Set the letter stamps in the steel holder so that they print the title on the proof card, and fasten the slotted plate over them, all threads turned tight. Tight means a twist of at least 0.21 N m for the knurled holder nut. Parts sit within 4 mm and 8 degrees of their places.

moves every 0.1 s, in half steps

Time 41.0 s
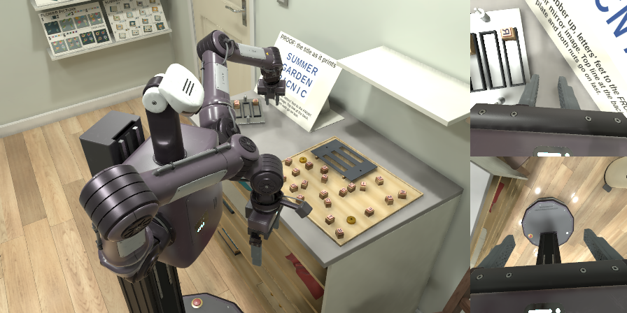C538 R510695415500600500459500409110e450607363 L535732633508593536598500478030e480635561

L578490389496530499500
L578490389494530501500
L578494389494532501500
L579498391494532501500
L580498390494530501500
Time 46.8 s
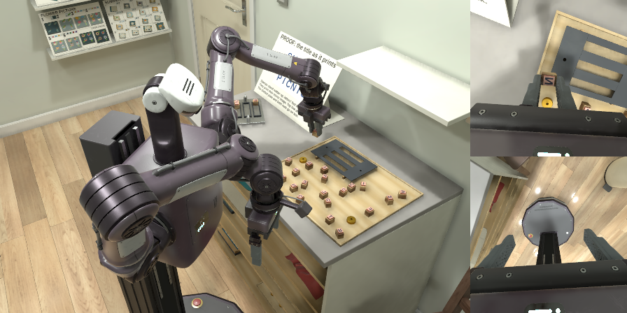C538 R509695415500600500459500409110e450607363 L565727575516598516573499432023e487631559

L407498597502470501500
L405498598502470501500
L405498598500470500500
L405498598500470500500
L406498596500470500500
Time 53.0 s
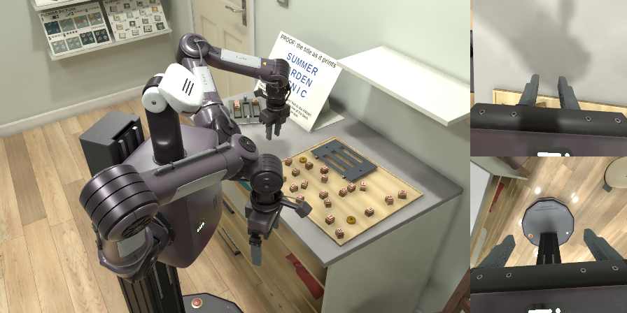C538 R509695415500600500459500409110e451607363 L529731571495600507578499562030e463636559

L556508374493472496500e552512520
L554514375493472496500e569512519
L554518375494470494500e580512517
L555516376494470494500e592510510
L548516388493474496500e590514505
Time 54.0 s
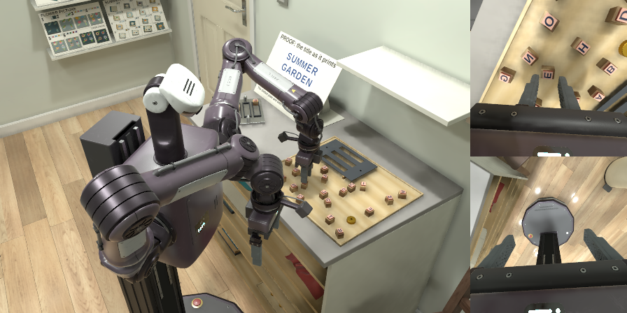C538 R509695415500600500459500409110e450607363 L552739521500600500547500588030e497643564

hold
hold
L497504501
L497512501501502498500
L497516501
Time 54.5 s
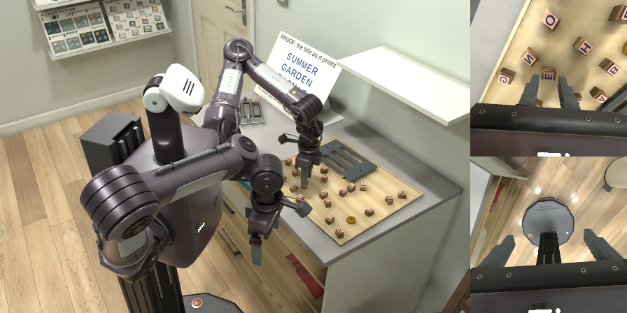C538 R509695415500600500459500409110e450607363 L552741521501600500548500588030e498643564

L496520499
L498518499
L498512499
L496506499
hold
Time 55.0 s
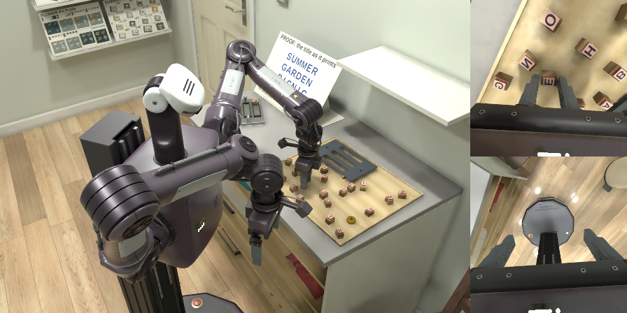C538 R510695415500600500459500409110e450607363 L552745521501600500548499588030e499645564

L498498499
L498498499500500500487
hold
hold
hold
hold
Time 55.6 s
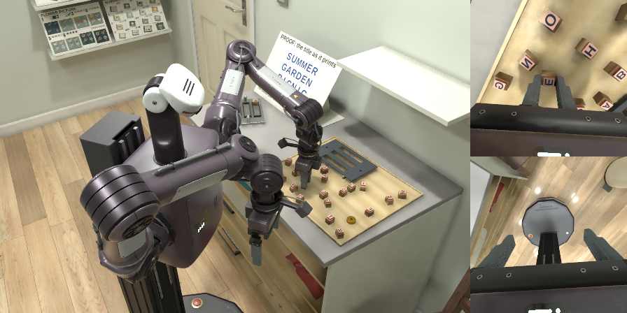C538 R510695415500600500459500409110e450607363 L552745521501600500548500588023e499645564

hold
hold
L498498499500500500492
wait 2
L497486501
L497472501
L496462502500502500500
L494458508
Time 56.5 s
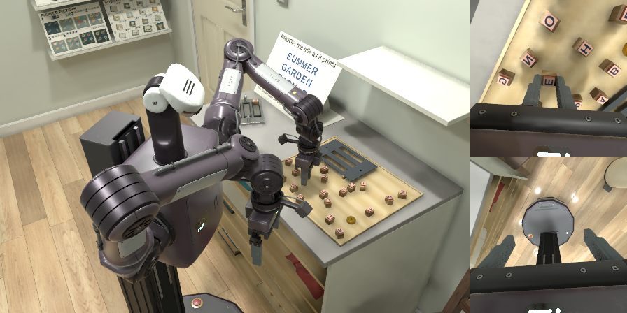C538 R510695415500600500459500409110e450607363 L551740521501600500549500587023e497643564

L489464531500506500500
L481472557500514500500
L473476588500520500500
L468478611500524500500
L466476624501528498500e426482485
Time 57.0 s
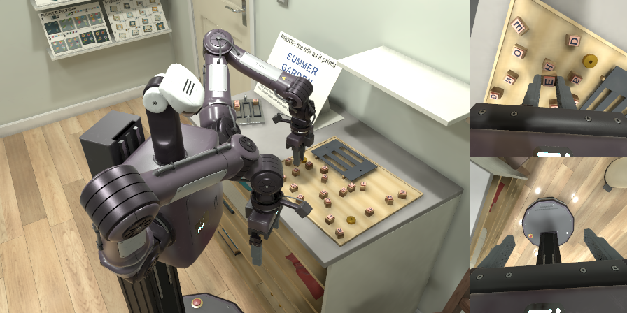C538 R509695415500600500459500409110e450607363 L546732540500600500561500579023e480633560

L464476627501528498500e436498491
L463482629500528500500e453508498
L463486629502530501500e472500496
L462492626502530501500
L464496627503530499500
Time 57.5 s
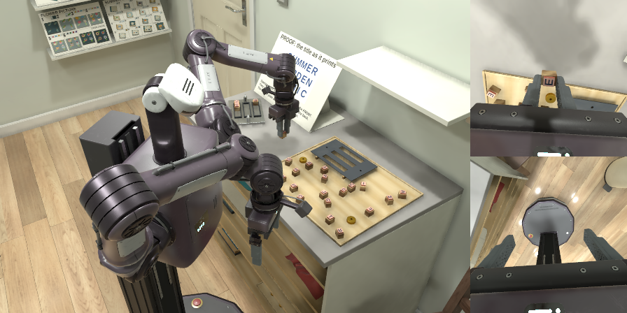C538 R509695415500600500459500409110e451607363 L537728577501600499581500559023e468632558

L463498629503528499500
L463498629503528499500
L464502627503530499500
L464504627503530499500
L464508627502528501500
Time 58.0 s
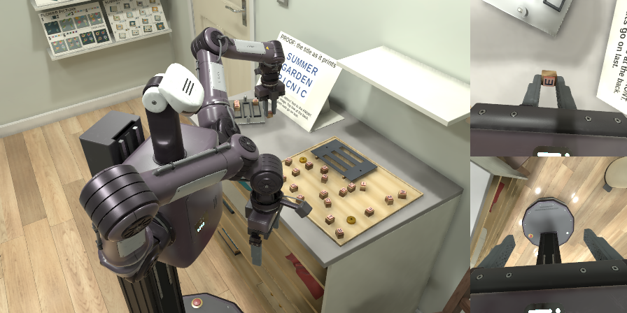C538 R509695415500600500459500409110e450607363 L528728609501600499593499537023e477632559

L464512627502528501500
L467514627501528498500
L467514622501528498500
L471514603503524499500
L477514578503518499500
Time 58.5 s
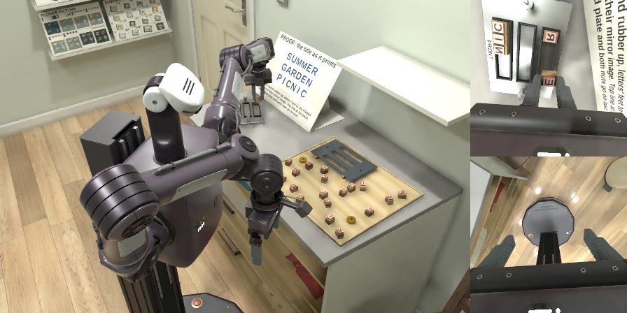C538 R510695415500600500459500409110e450607363 L518732647501600499599499510023e497651567

L488510547503512499500
L497504519502508501500
L498502503500502500500
hold
hold
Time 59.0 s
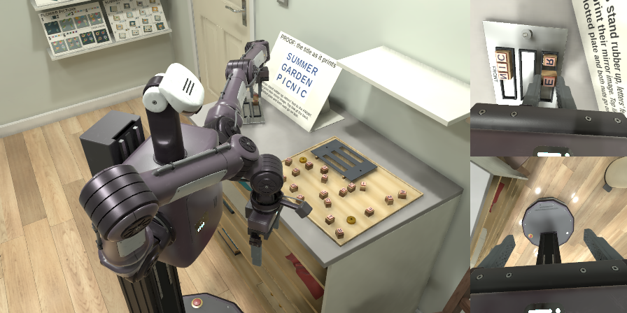C538 R509695415500600500459500409110e450607363 L516734654501600500600499504023e500661569

hold
hold
hold
L499498494
hold
hold
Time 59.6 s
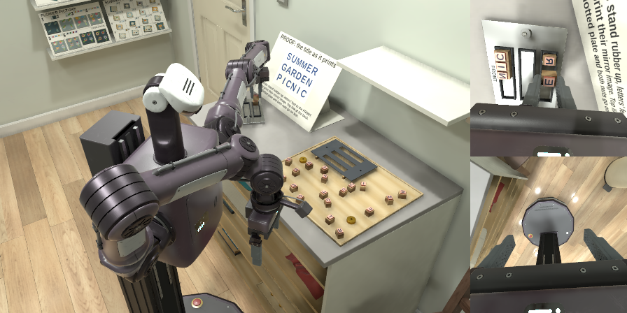C538 R510695415500600500459500409110e450607363 L517734654501600500600499504023e500661569

L495502497
L495508497
L496518495
L498526496
L497526498
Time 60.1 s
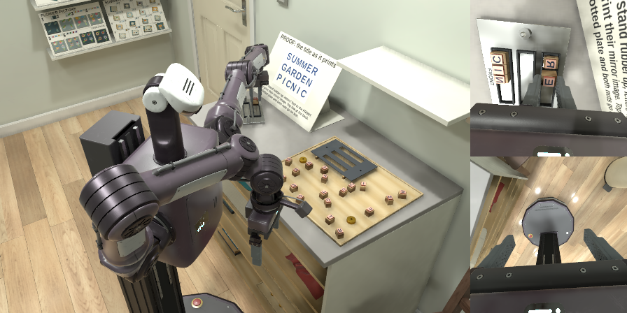C538 R509695415500600500459500409110e450607363 L516739654501600500600499504023e499662569

L497524498
L499518497
L498512499
L497510498
L498506499
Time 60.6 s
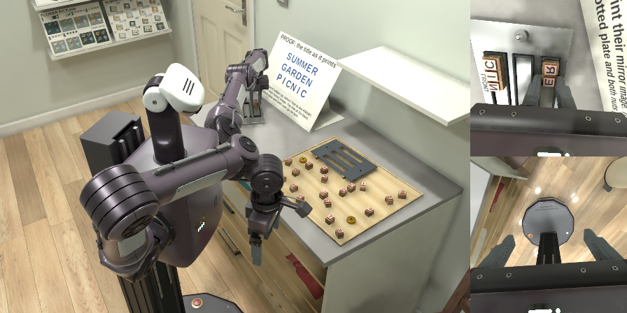C538 R510695415500600500459500409110e450607363 L516743654501600500600499504023e499665570

hold
L497500498
L497500498500502500500
hold
hold
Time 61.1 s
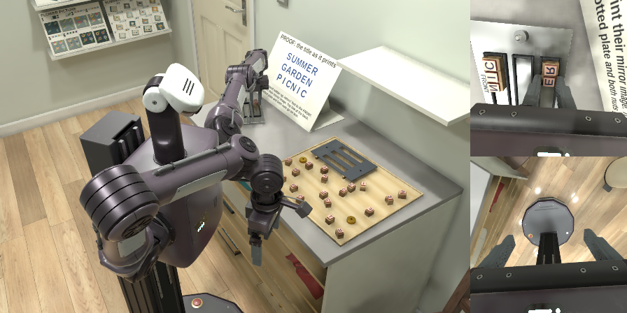C538 R510696415500600500459500409110e450607363 L516743654501600500600500503023e499666570

L497500498500500500510
L498500496500500500507
hold
hold
hold
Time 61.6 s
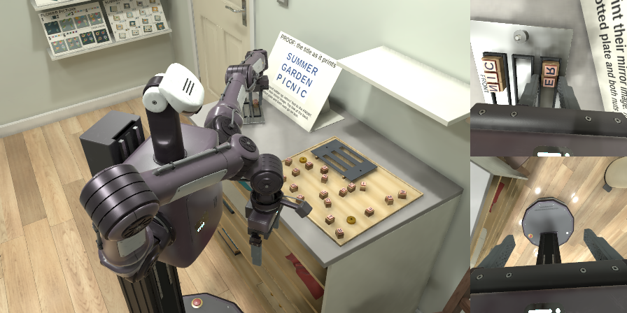C538 R509695415500600500459500409110e450607363 L516744654500600499600500503030e499666570

hold
L497494498
L497484498
L498474496
L498468492500502500500
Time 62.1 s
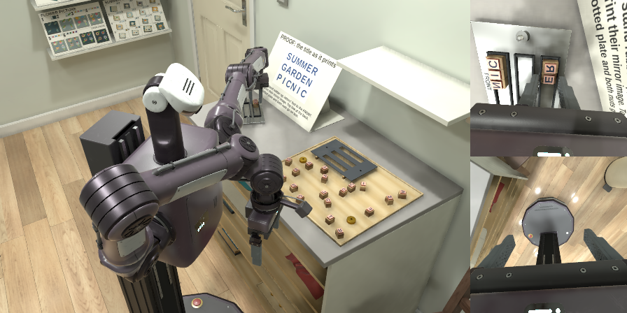C538 R509695415500600500459500409110e450607363 L516740654500600500600500503030e499665569

L501466484500506500500
L510474466500514500500
L524482446500526500500
L538484420501540498500
L551484397501552498493
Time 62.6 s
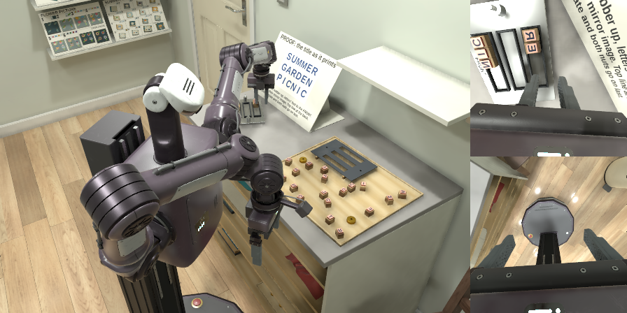C538 R510695415500600500459500409110e450607363 L523734640501600501597500477030e496647566

L558484383500558500500
L560486379497562501500
L562488380497562501500
L561492382498562499500
L559496381498562499500e500464471
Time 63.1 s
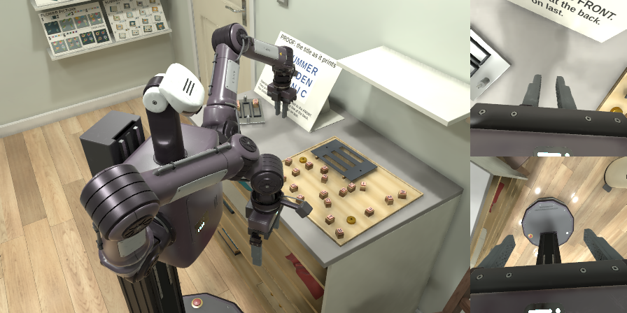C538 R510696415500600500459500409110e450607363 L540731610500600501572500430023e492626554

L558498380497560501500e507472476
L558498380498560499500
L559498381498562499500
L559500381500562500500e518498490
L561500382500560500500e514516512
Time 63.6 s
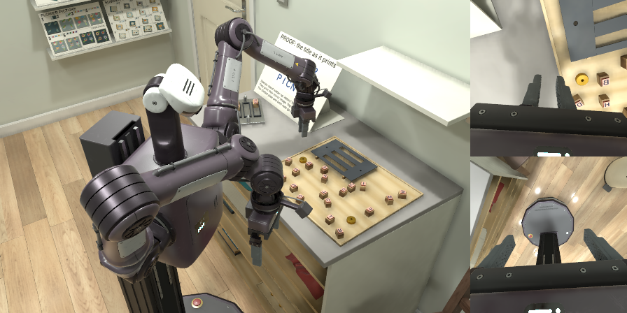C538 R510696415500600500459500409110e450607363 L556731577500600501519501402023e495620548

L561498382498562499500e521524519
L559500381497562501500e539518506
L559506381499560502500
L559512381500560500500
L560516379498562499500
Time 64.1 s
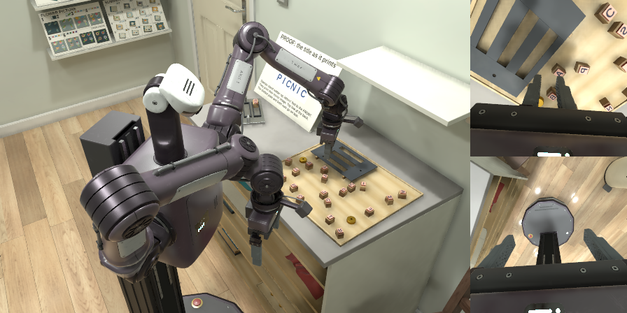C538 R510695415500600500459500409110e450607363 L574733544500600501461501408023e507624547

L561516382498562499500
L553516394499554497500
L546514408499546497500e563516463
L531512434498534499500e547520476
L518508462498520499500e531514482
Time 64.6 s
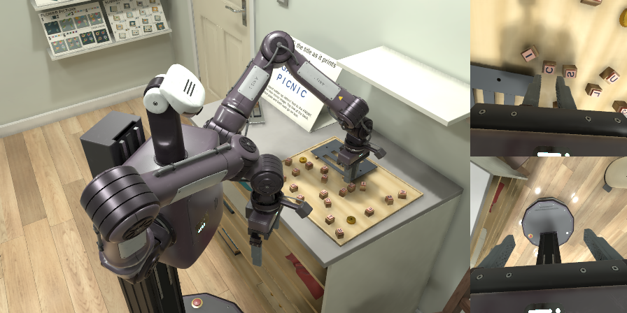C538 R510696415500600500459500409110e450607363 L588738516500600500421500438023e525627537

L507504483498510499500e517506489
Le508502496
L498496499
hold
L498498499
hold
L497498501
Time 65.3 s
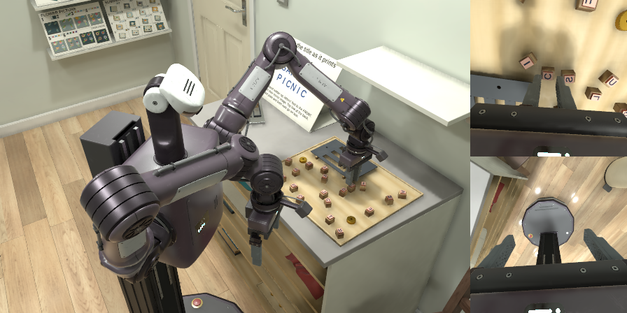C538 R510695415500600500459500409110e450607363 L589739514500600499420500441023e526628536

L498496503
hold
hold
L497504501503500499500
L497508501503502499500
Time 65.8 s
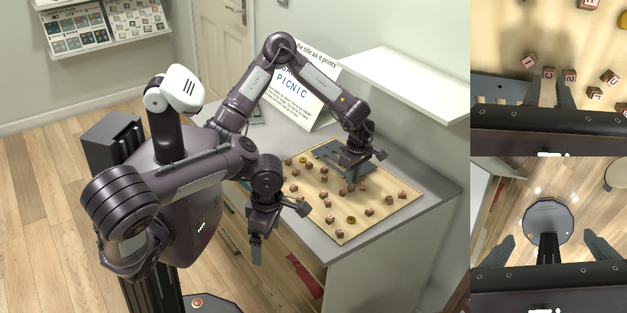C538 R509695415500600500459500409110e450607363 L589739515501600500420501441023e527628536

L497512501
L497514501
L497512501
L498508499500500500500
L498504499
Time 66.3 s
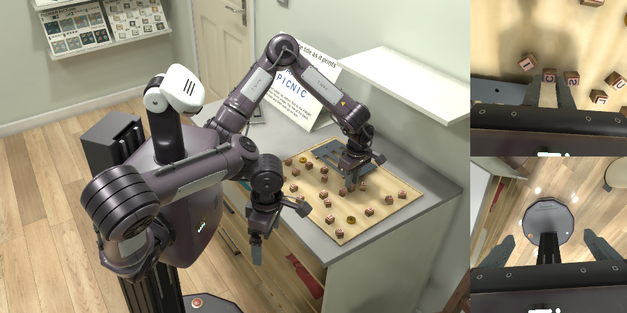C538 R510695415500600500459500409110e450607363 L589742515500600501419501441023e528629536

hold
hold
L496498499500500500487
hold
hold
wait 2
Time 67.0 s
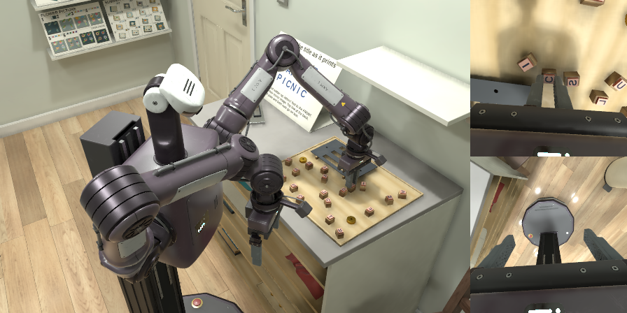C538 R509695415500600500459500409110e450607363 L589743515500600501419500441016e528630536

L498498499
hold
L498498499500500500493
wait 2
L498484499
L497470501
L494460501500498500500
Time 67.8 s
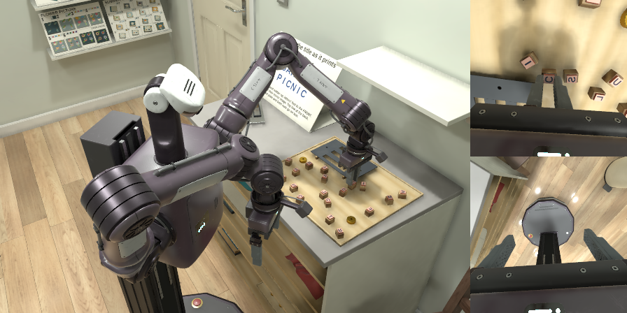C538 R510696415500600500459500409110e450607363 L589739515500600500419500441016e527628536

L490456508500496500500e481494514
L478464526500486500500e471506536
L462472547500472500500e458508546
L444476574500458500500e438504550
L429476592500448500500
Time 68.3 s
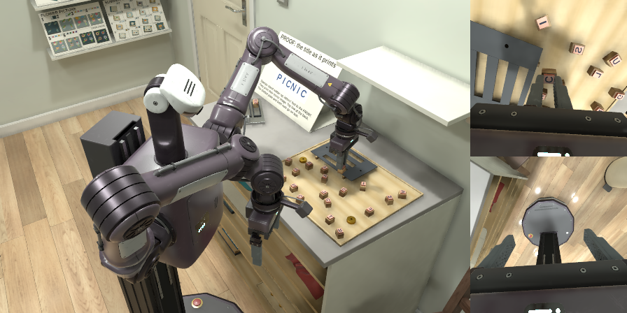C538 R510696415500600500459500409110e450607363 L580730529501600500437500422016e515628547

L420478600502442501500
L417478604502440501500
L418480606502438501500
L418484609502438501500
L418490609500438500500
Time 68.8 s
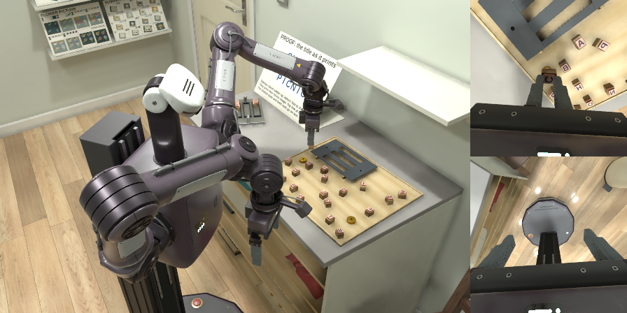C538 R509695415500600500459500409110e450607363 L558726558500600500491500400016e489627555

L417494608500438500500e429512513
L418498606502438501500e439516513
L420500607502438501500
L420498607500440500500
L418496606500440500500
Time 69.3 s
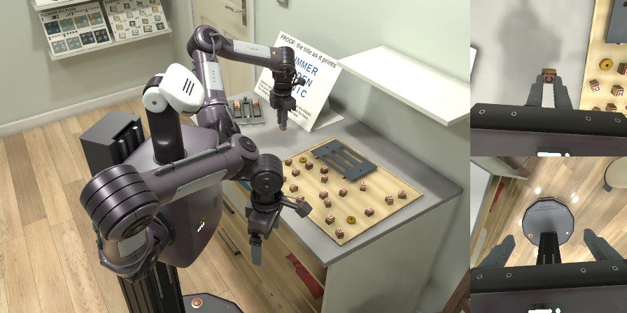C538 R509695415500600500459500409110e450607363 L535726589501600499549499413016e472629557

L419498605502438501500
L420500607502438501500
L420504607500440500500
L421508606502440501500
L421510606502438501500
